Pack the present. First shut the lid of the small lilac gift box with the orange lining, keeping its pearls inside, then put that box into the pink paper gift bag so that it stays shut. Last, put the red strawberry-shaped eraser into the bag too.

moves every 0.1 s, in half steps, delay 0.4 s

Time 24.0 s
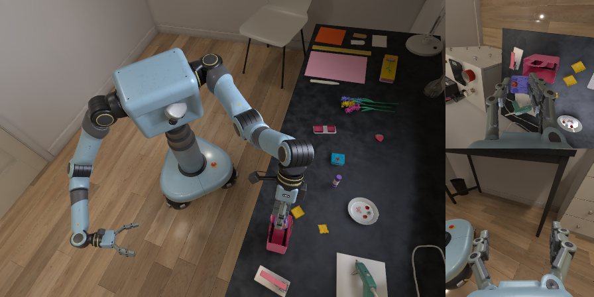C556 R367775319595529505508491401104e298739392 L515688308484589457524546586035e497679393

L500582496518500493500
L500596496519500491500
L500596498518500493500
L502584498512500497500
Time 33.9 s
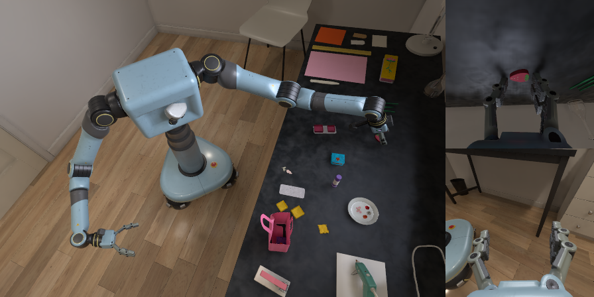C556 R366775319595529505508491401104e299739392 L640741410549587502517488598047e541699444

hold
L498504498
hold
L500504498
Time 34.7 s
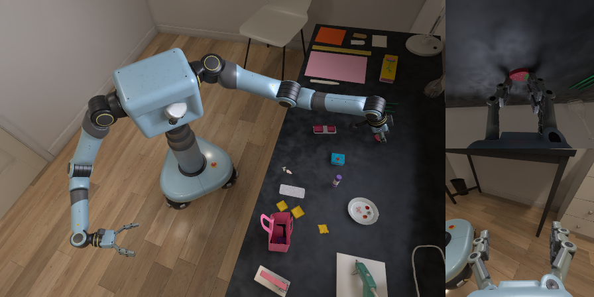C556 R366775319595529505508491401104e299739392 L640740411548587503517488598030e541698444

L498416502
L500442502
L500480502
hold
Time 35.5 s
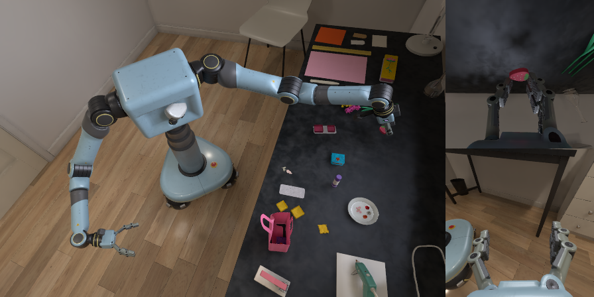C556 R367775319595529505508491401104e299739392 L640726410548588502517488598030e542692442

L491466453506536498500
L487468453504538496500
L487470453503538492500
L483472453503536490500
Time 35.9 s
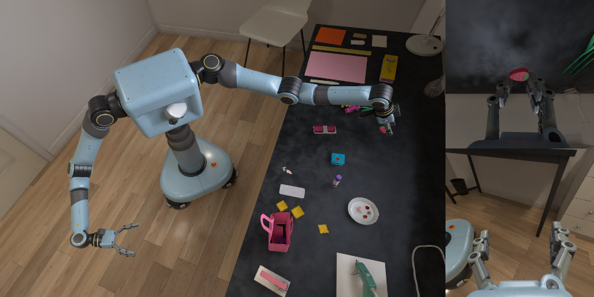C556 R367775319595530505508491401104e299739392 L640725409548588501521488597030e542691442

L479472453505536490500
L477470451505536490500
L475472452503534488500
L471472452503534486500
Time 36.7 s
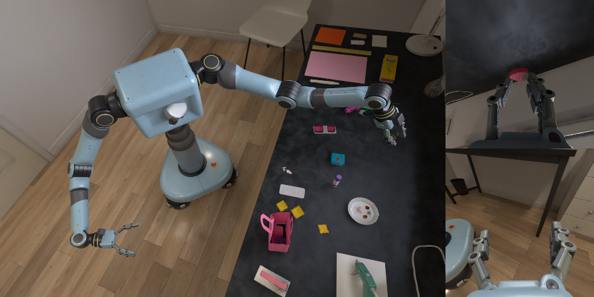C556 R367775319595529505508491401104e299739392 L633712388553583480566475571030e540694438

L457474451507532484500
L454474449509532483500
L451476449509532483500
L447476449511532483500
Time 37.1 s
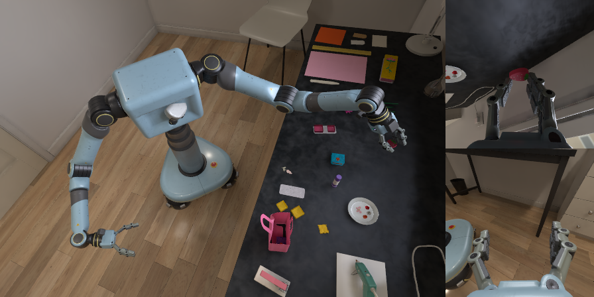C556 R367775319595530505508491401104e299739392 L626707377556578470578463550030e538699436

L445476450511532483500
L442478448513532485500
L441480450513532487500
L438478448513532487500
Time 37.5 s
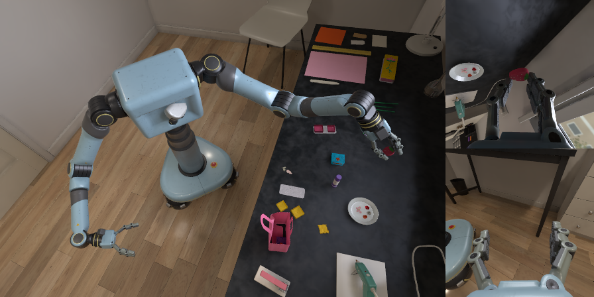C556 R367775319595530505508491401104e299739392 L616701365557573462582451528030e535703433

L435480450515532489500
L433482450515532491500
L431484453515532491500
L429482455515534491500
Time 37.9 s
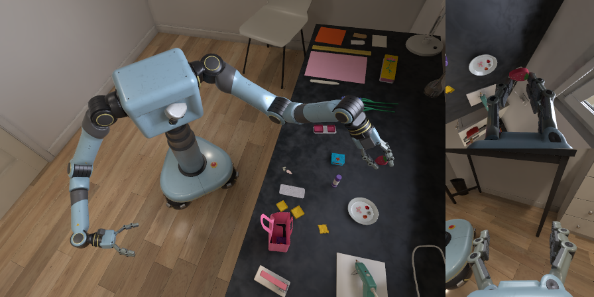C556 R367775319595530505508491401104e299739392 L603697354555571455580440503030e531704427

L429484455518534493500
L429486457518534495500
L427488457516534497500
L425490459516534499500
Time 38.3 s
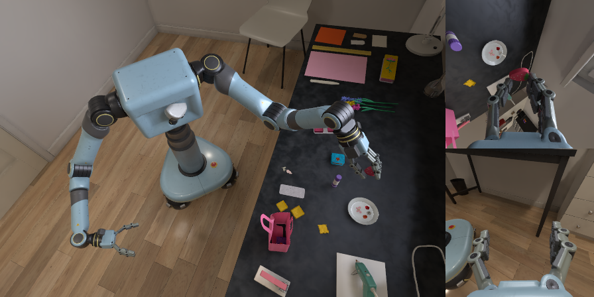C556 R367775319595530505508491401104e299739392 L589693343549572451573435477030e525703418

L425490463516534499500
L425490465516534499500
L425492465514534499500
L425494465512534499500
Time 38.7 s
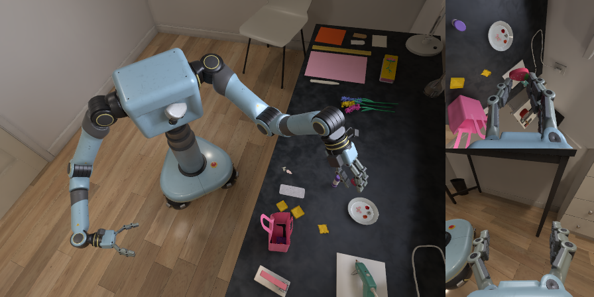C556 R367775319595530505508491401104e299739392 L573690332539577449560437451030e518699409

L426496467512536501500
L424496469512536501500
L422496471510536499500
L422498471508536499500
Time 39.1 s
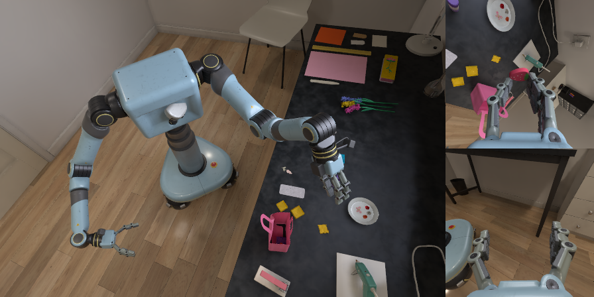C556 R367775319595530505508491401104e299739392 L557689324526583450545444430030e511693402

L422500473506536500500
L420500475506538500500
L420500475504538498500
L426502479500534496500
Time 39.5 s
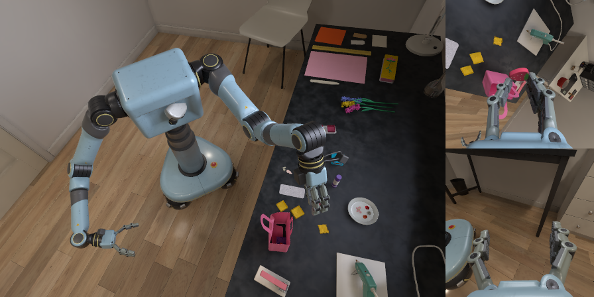C556 R367775319595530505508491401104e299739392 L541688316513587453524451416030e504688397

L453502487500520498500
L484500497500508500500
hold
hold
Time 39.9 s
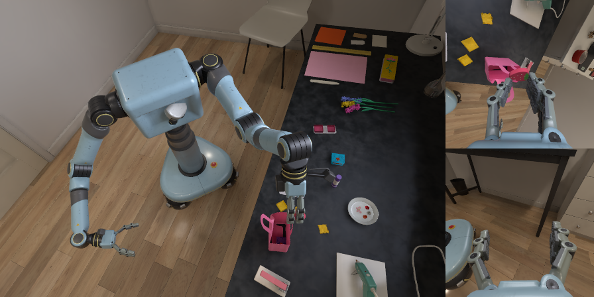C556 R367775319595530505508491401104e299739392 L523688310500589455499455411030e498685393

hold
hold
L500544498510500499500
L500588494520500499500
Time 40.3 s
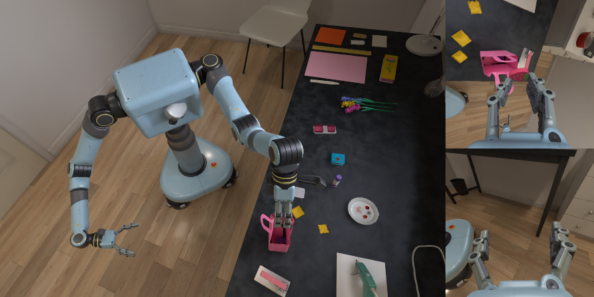C556 R367775319595530505508491401104e299739392 L518689309497589455489455411030e495686392

L499608492524500500500
L500600496522500499500
L500590498516500499500
L500576498510500499500
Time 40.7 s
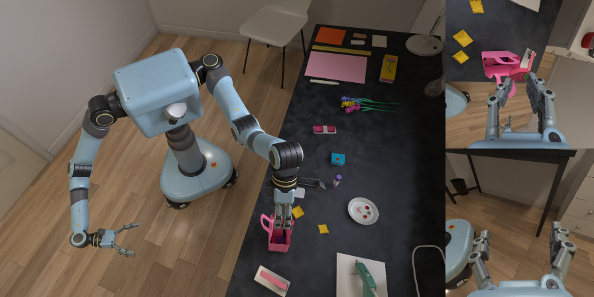C556 R366775319595529505508491401104e299739392 L517695308497591460489460409030e495686392

L500544498
L500512500
L500498502500500500500
hold
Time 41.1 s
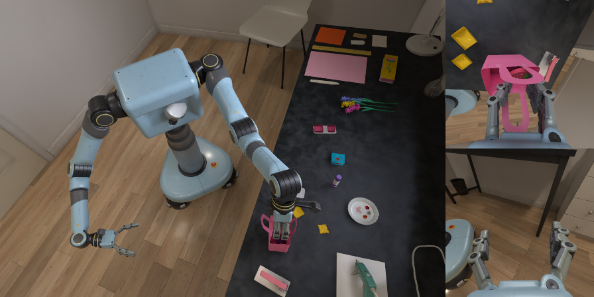C556 R367775319595530505508491401104e299739392 L517717307497596473489473404030e493689391

hold
hold
hold
hold
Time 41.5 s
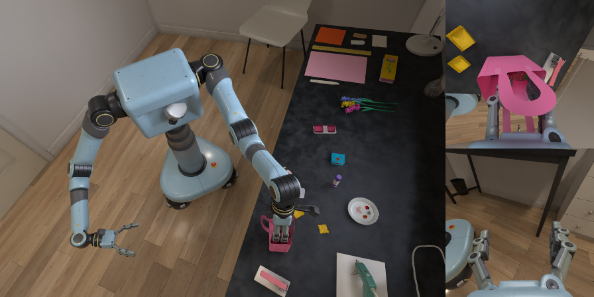C556 R367775319595530505508491401104e299739392 L517720307497597475489474404030e492691392

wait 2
L500518502500500502500
L498536502
L498540502500500502500
L498528500
L500514500500500502500
hold
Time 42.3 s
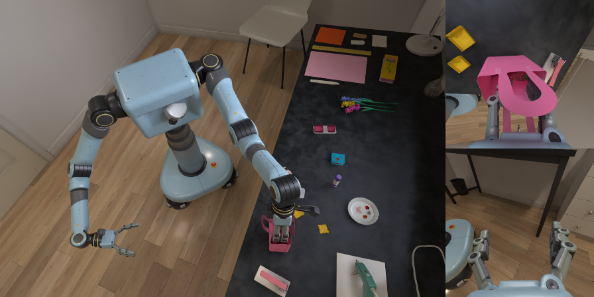C556 R367775319595529505508491401104e299739392 L517721307496597474489474404030e492691392

hold
hold
hold
L500500502500500500510
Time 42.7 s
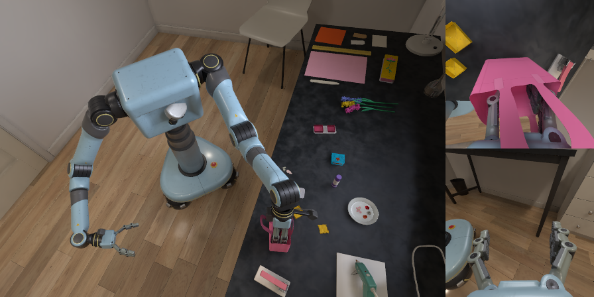C556 R367775319595529505508491401104e299739392 L517728307495597475490474404030e492695392

hold
hold
hold
hold
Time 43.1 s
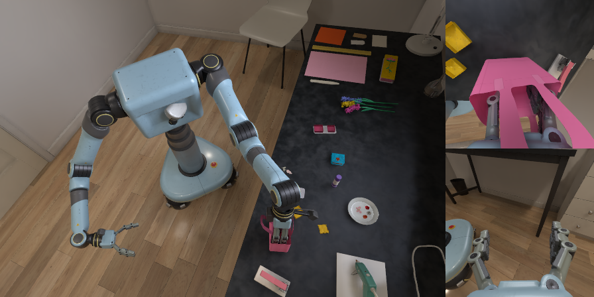C556 R367775319595529505508491401104e299739392 L517728307495597475490474404030e492695392

hold
L500496500
L500476500500500498500
L500450500498500496490
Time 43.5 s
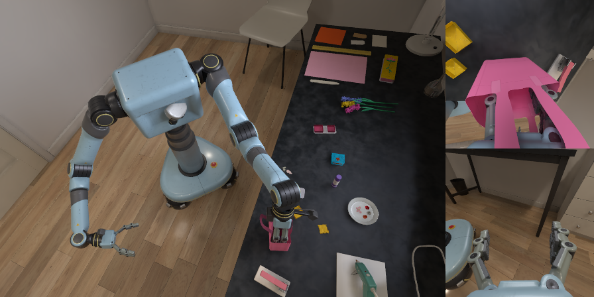C556 R367775319595529505508491401104e299739392 L517728307495597475490474404040e492695392

L500428502
L500416504496500498500
L500408504488500499500
L498402506482500499500
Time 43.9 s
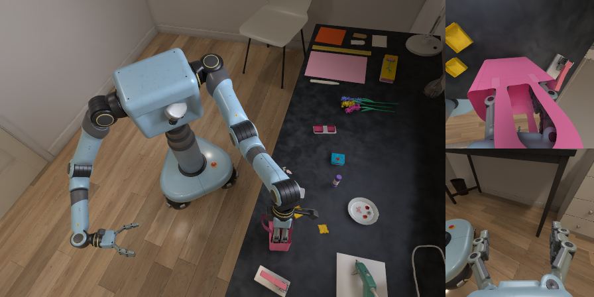C556 R367775319595529505508491401104e299739392 L517725307496597475489474404040e492694392

L499402508478500501500
L498402506478500501500
L498434504486500501500
L498474502494500500500
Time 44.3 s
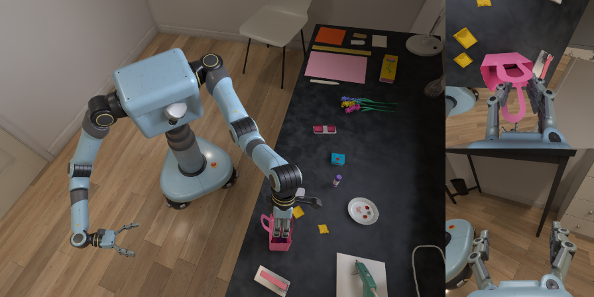C556 R367775319595529505508491401104e299739392 L517707308497595468489468406030e493688391

hold
hold
L480472505489498493540
L460448509479494487540
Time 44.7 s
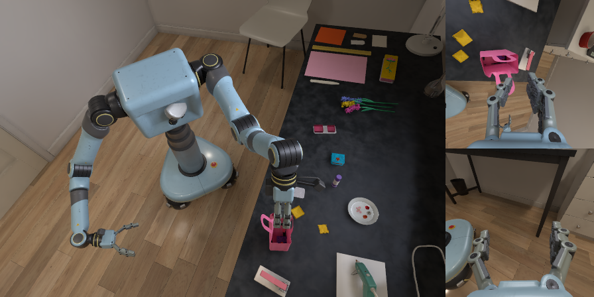C556 R367775319595529505508491401104e299739392 L517690309497590456489456411030e495686392

L453456511477490484540
L460478509481488481540
L462490509483488479540
L464490508483490481538
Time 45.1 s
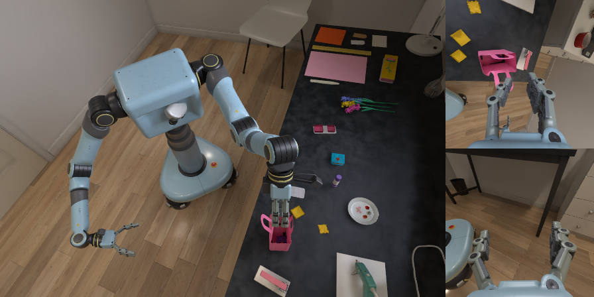C556 R367775319595530505508491401104e299739392 L514686309501587451489452413034e493688392

L476492508489494489500
hold
hold
hold
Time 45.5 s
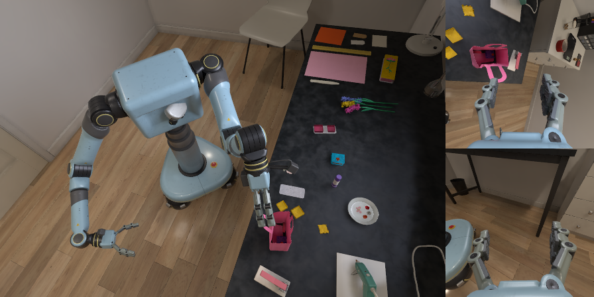C556 R367775319595530505508491401104e299739392 L506681311517578440488441420087e482698390

hold
hold
hold
hold
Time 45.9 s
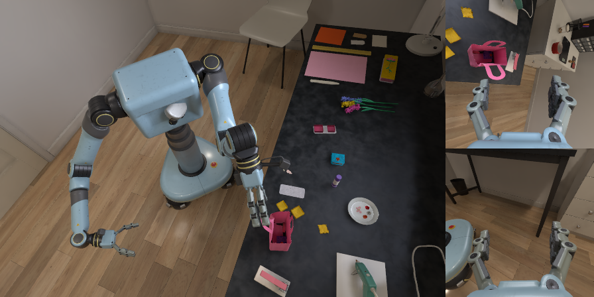C556 R367775319595529505508491401104e299739392 L504680311521575438488439422103e478702390

hold
hold
hold
hold
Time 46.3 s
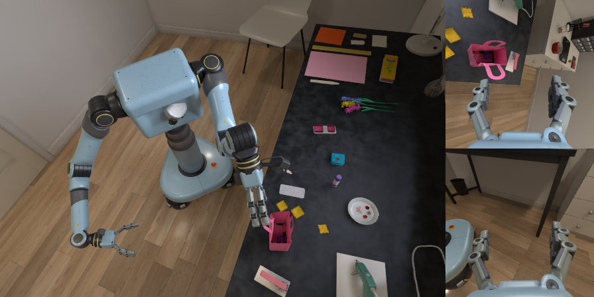C556 R367775319595529505508491401104e299739392 L504680311521575438487439422103e478701390

hold
hold
hold
hold
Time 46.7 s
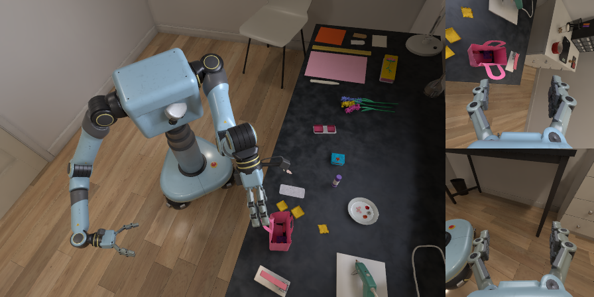C556 R367775319595529505508491401104e299739392 L504680311521575438487439422103e478701390

done
